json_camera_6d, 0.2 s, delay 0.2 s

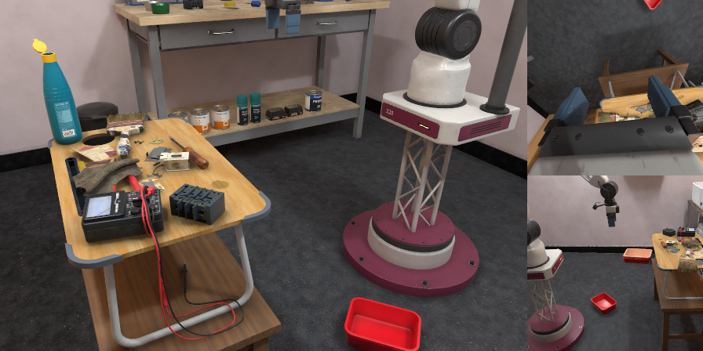R 52 -415 1153, 0 88 47, 47 42 -78, 94. Camera 1155, 0 -88 -47
{"arm": {"position": [0.052, -0.415, 1.153], "rotation": [0.884, -0.222, 0.412, 0.468, 0.417, -0.779], "gripper": 0.094}}

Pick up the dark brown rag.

{"arm": {"position": [0.046, -0.409, 1.148], "rotation": [0.879, -0.226, 0.419, 0.476, 0.415, -0.775], "gripper": 0.060}}
